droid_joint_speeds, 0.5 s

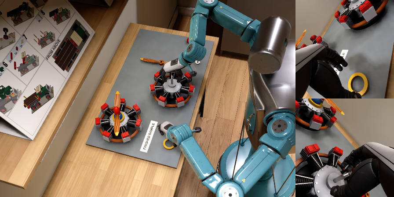R joints 117 40 -98 124 63 -88 95, 505 -143 134, 0 -1 -100, 99 -16 0, 46, tips 15 16 125, 21 77 125, 3 78 125. L joints 74 47 -59 112 73 -69 4, 518 138 68, 0 0 -100, -59 81 0, 66, tips 15 -6 124, 21 -87 126, 4 -87 126. Torso joints 211. Base. Camera 491 908 1427, 8 -59 -81, -100 -3 -7

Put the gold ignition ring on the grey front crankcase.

[0.24, 0.57, 0.16, 0.02, 0.34, 0.13, -0.75, 0.51, 0.000, 0.000, 0.000, 0.000, 0.000, 0.000, 0.002, 0.000, 0.000, 0.00, 0.00, 0.00, -0.01, 0.00, 0.00, -0.01, 0.32, 0.000, 0.000, 0.000, 0.000, 0.000, 0.000, 0.000, 0.000, 0.000, 0.002, 0.000, 0.000, 0.000]
